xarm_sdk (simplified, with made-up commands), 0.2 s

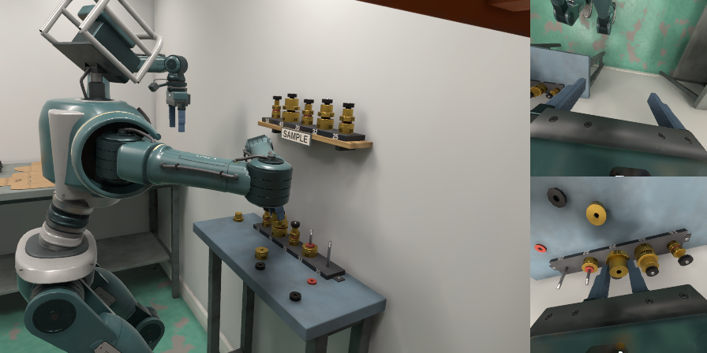R 477 -148 117, 34 3 -94, -7 100 0, 31. L 303 286 313, 0 0 -100, 0 100 0, 110. Base. Camera -48 -1029 494, 46 85 -25, 88 -47 6
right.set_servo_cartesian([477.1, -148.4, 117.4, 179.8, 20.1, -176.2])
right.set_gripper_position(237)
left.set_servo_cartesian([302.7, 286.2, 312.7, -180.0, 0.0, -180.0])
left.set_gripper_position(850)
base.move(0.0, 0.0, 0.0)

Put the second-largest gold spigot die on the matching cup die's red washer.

right.set_servo_cartesian([502.4, -191.1, 130.9, 180.0, 20.1, -176.2])
right.set_gripper_position(4)
base.move(-0.1, 0.0, 0.0)
